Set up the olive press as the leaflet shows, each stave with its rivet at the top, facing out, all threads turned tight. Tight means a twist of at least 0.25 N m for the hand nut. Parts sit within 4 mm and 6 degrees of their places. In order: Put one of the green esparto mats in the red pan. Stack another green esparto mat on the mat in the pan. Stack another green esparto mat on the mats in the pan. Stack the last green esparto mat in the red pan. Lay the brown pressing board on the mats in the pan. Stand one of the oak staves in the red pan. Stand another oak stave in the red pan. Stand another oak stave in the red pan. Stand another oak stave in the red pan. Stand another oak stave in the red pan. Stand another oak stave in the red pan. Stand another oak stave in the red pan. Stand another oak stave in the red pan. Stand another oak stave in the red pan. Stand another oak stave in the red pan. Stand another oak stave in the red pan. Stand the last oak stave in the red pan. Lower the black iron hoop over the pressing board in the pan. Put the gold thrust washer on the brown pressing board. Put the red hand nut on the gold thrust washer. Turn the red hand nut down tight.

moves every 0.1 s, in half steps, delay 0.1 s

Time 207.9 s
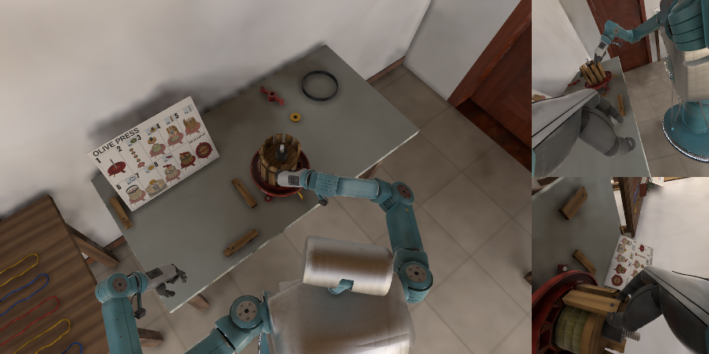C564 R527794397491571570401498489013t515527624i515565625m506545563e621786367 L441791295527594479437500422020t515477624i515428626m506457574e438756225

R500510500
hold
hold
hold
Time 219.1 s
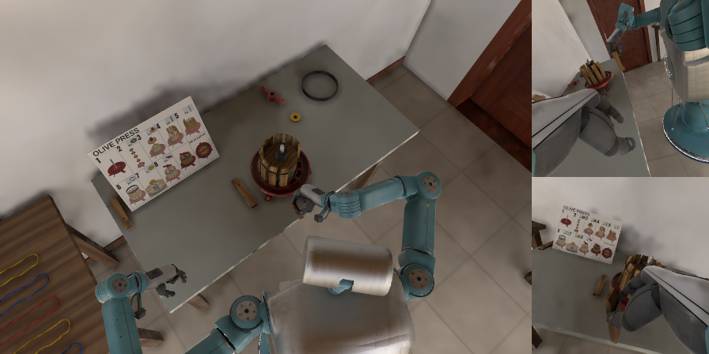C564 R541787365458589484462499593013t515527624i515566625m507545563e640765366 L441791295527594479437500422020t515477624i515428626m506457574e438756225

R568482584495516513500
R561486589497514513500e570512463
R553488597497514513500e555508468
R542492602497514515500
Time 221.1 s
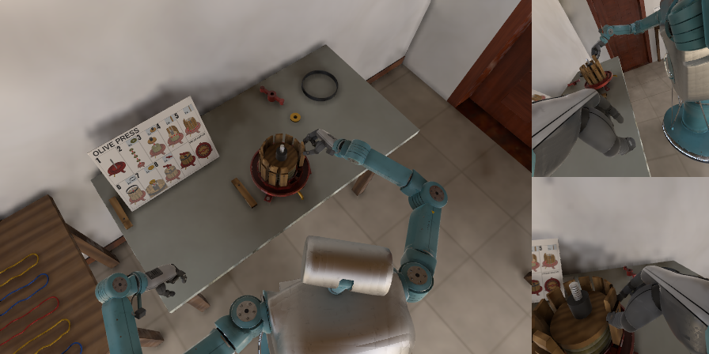C564 R547791421432573495490498600013t515527624i515566625m507545563e644776363 L441791295527594479437500422020t515477624i515428626m506457574e437756225

R498504498498500502500
R498508498497502505500
R498510498
R498512500
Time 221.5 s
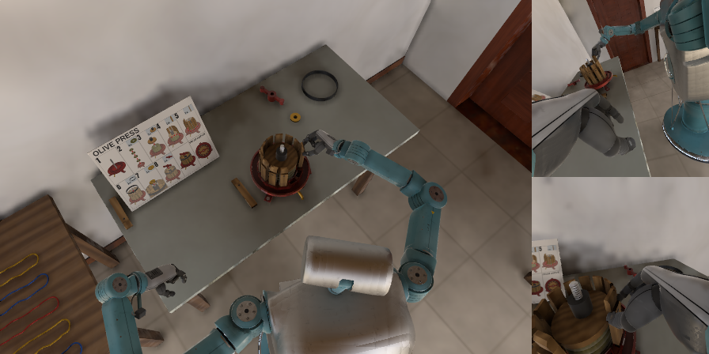C564 R546792420430571494491499600013t515527624i515566625m507545563e644777363 L441791295527594479437500422020t515477624i515428626m506457574e437756225

R498514500
R500514500
R500510500
hold
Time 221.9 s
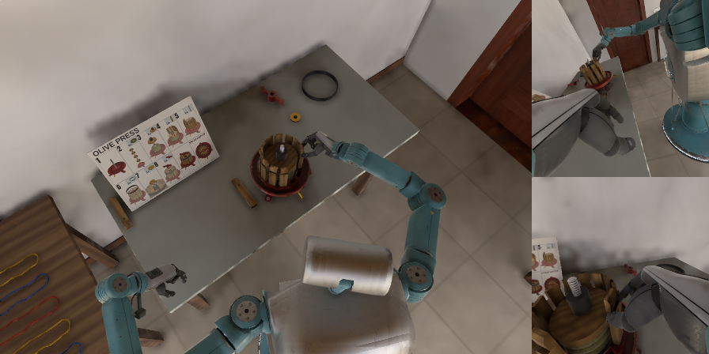C564 R546795420430571494491499600013t515527624i515566625m507545563e644779363 L441791295527594479437500422020t515477624i515428626m506457574e437756225

R500502500
hold
hold
hold
R500506500
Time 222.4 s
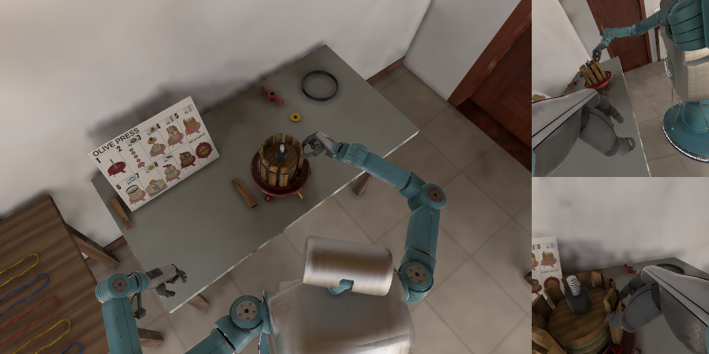C564 R546795420430571494491499600013t515527624i515566625m507545563e644779363 L441791295527594479437500422020t515477624i515428626m506457574e438756225

R500512500
R500516500
R500516500t501507498i501493498
Rt500502500i500498500
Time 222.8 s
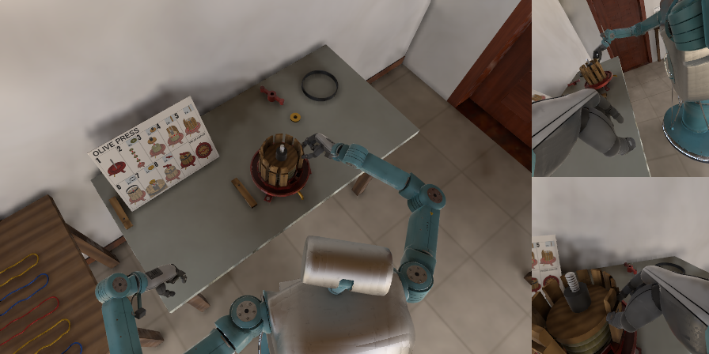C564 R546798420430571494491499600013t515527624i515566625m507545563e644780363 L441791295527594479437500422020t515477624i515428626m506457574e437756225

Rt500499500i500501500
Rt500499500i500501500
Rt500498500i500502500
Rt500498500i500502500
Rt500497500i500503500
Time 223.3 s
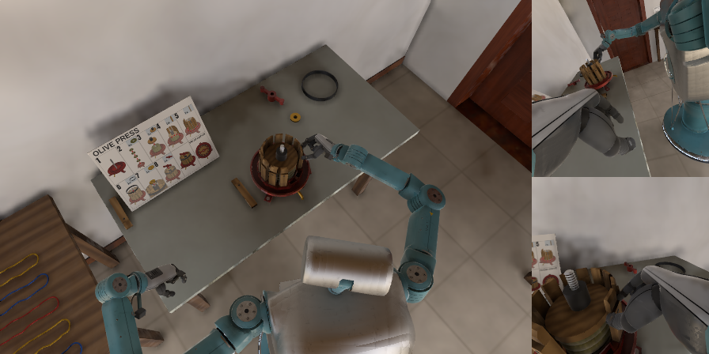C564 R546799420430571494491499600017t515525624i515568626m507545563e644781362 L441791295527594479437500422020t515477624i515428626m506457574e437756225

Rt500498500m500499503
Rm500499506
Rm500500506
Rm500500506
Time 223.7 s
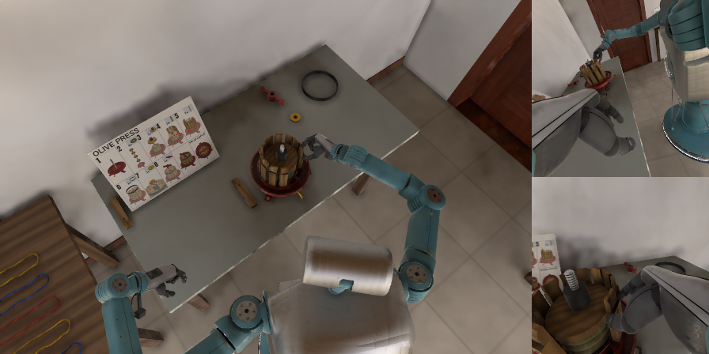C564 R546799420430571494491499600019t515523624i515570626m507544566e644781362 L441791295527594479437500422020t515477624i515428626m506457574e437756225

Rm500499505
Rm500500502
Rm499500502
hold
Rm500500502
R506498501 L497500505500496500500t500505500i500496500
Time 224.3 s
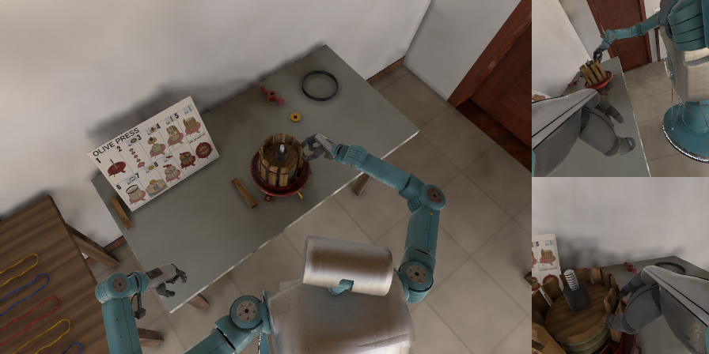C564 R546799420430571494491499600019t515523624i515571626m506544573e644781362 L441791295527594479437500422020t515477624i515428626m506457574e437756225

R515492503 L488500511500488500500t500507500i500493500
R527478503 L478500521500478500500
R538462504 L469502529500468498500
R551450500500498498500 L464502534500462498500
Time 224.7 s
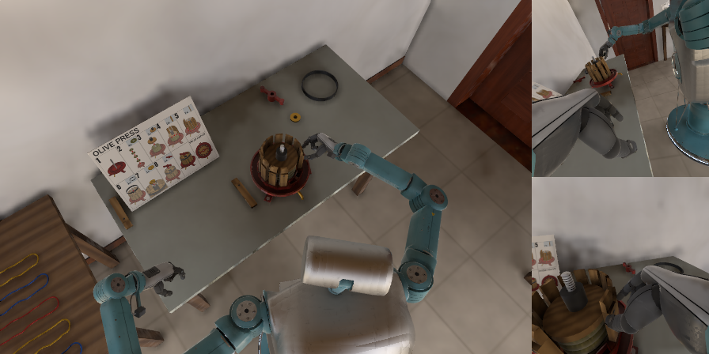C564 R549797421430571494491499600019t515523624i515571626m506544574e646780362 L438791298529594481444500417028t515483624i515422626m506456574e437756225

R563446491500494492500 L463502536500462500500
R579452479501492485500e552460475 L463502536500462500500
R594470468502490479500 L465504536500460498500
R602484460503488475500 L465504536500460498500
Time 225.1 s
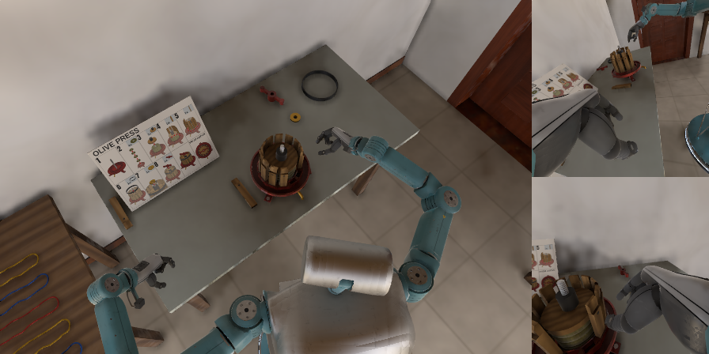C564 R562786419434575493488499599019t515523624i515571626m506544574e655773358 L431791306534593489468500405030t515484624i515421626m506456574e436755226

R606492458503486473500 L464504534500460500500
R606498458505486473500 L462504534500460500500
R604502458505488473500 L462504534500460500500
R604504458505488473500 L465504536502462500500
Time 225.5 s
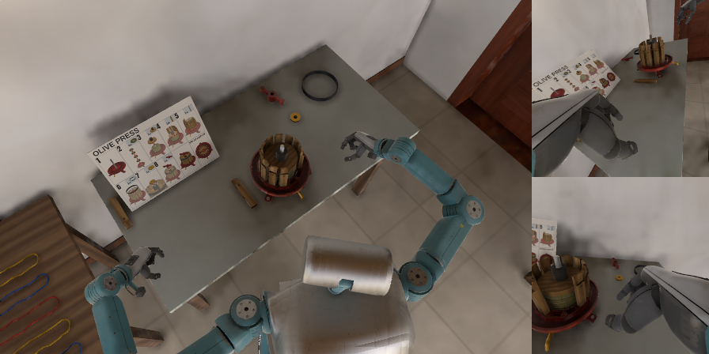C564 R588785410452587491478499598019t515523624i515571626m506544574e671768345 L422792314537593500501500400030t515484624i515421626m506456574e436752228

R604506458505486474500 L465504536502462500500
R606508458505486474500 L465506536500460500500
R606510458507488474500 L465508536500460500500
R604510458507488474500 L467508536502462500500
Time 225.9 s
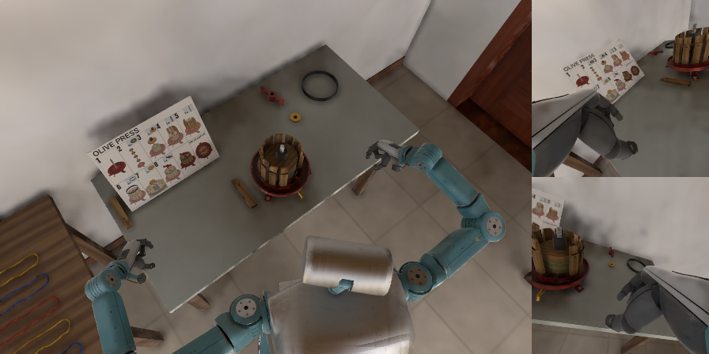C564 R608786402468594491471499596019t515523624i515571626m506544574e679767334 L415793321537593509526500403030t515484624i515421626m506456574e435750230

R604512458507488474500 L465508536502462500500
R604514458507488474500 L465508536500460500500
R604514458509486476500 L467508536500460500500
R592512462510488478500 L466510534502460500500
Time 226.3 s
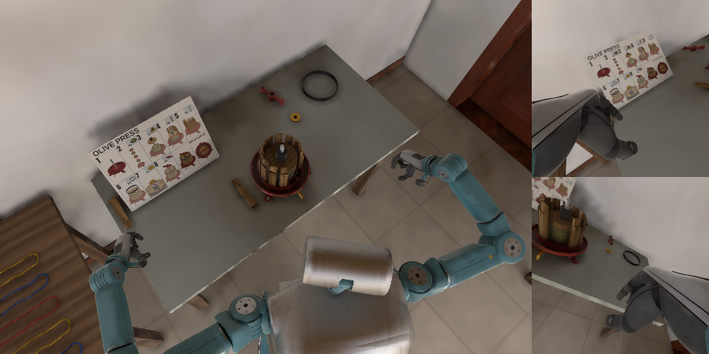C564 R634789392489599496461500592019t515523624i515571626m506544574e688764313 L406795330533592521555500416030t515484624i515421626m506456574e433745235

R571510469507492482500 L466510534502460500500
R543506481504494489500 L467512536502460500500
R519502494 L467512537502460500500
L467514536502460500500
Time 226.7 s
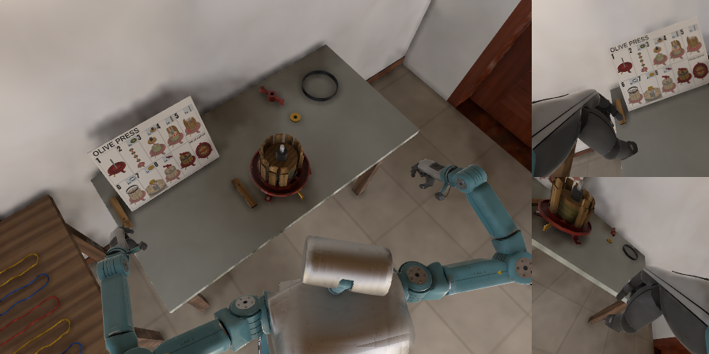C564 R647791387499600500456499590019t515523624i515571626m506544574e689762304 L400797337527592529574500433030t515484624i515421626m506456574e432741240

R500500500 L467514536500460500500e486494542
L467514536502460500500e482510541
R500500500 L468516535502460500500e478524539
Re501506504 L468518535502460502500
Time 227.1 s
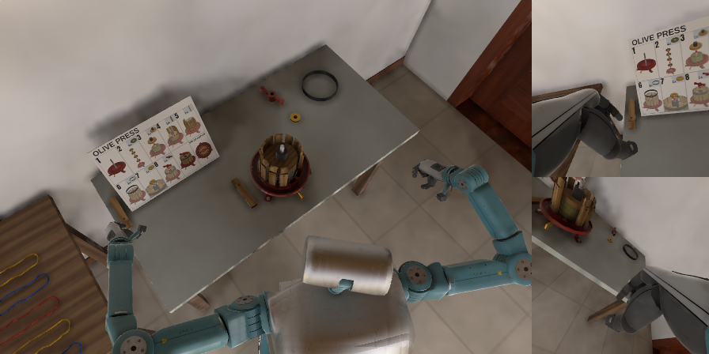C564 R647791387500600500456500590019t515523624i515571626m506544574e689762303 L393800345518591536590499456030t515484624i515421626m506456574e429740249

L468518535502460502500
L468522535502460500500
L468522535502460500500
L470524533502460502500
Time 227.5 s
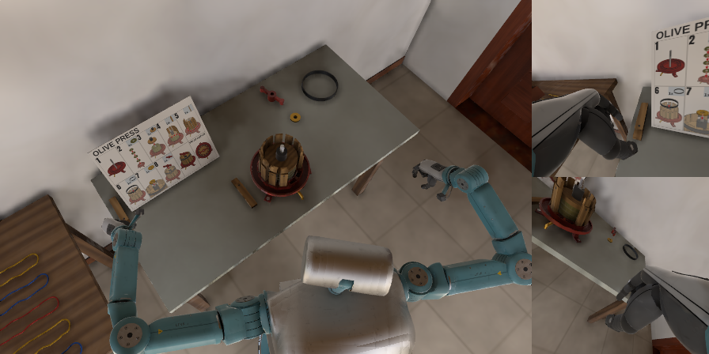C564 R647791387500600500456500590019t515523624i515571626m506544574e690762304 L385804353506591541599500487030t515484624i515421626m506456574e422756260

L469528529500460502500e493662567
L471534528500460500500e510644578
L476534534500460500500
L480536531500460502500
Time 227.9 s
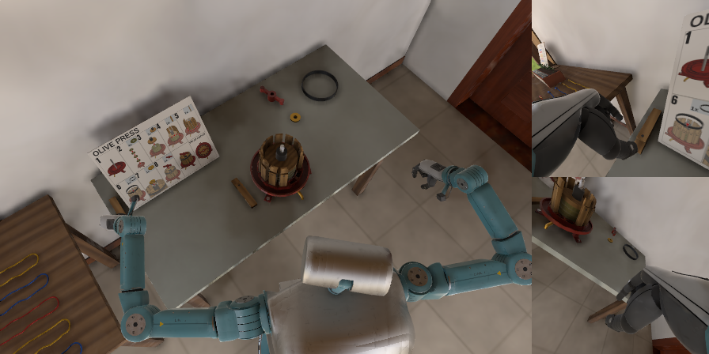C564 R647791387500600500456500590019t515523624i515571626m506544574e689763304 L378810359495591542599499513030t515484624i515421626m506456574e422780271

L483538528501462504500
L486544523501462504500
L490546519502462502500
L493542514502466502500
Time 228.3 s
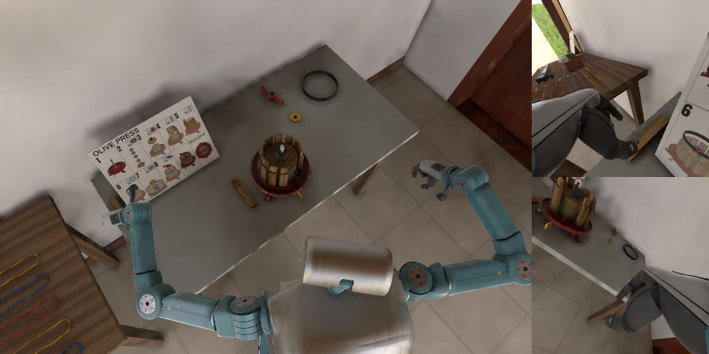C564 R647791387500600500456500590019t515523624i515571626m506544574e690762304 L374819364481590539590500544030t515484624i515421626m506456574e428793290

L496534509500474502500
L499522504500482502500
L500510502
L500502500
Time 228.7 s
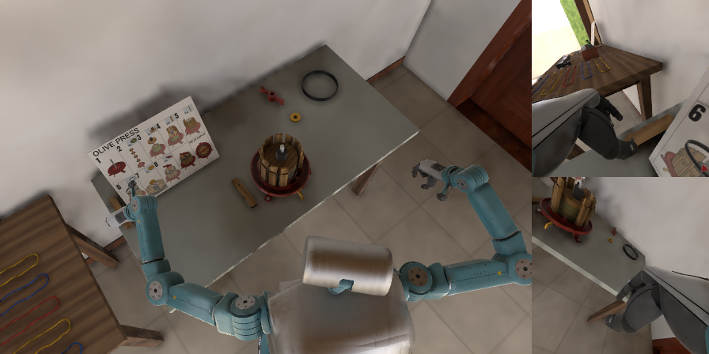C564 R647791387500600500456500590019t515523624i515571626m506544574e690762304 L373826366474590536581500559030t515484624i515421626m506456574e431795296

hold
hold
L500514500t500497500i500503500
L500532500t501493499i501507499m500500498
L500548500t500498500i500503500m500500501
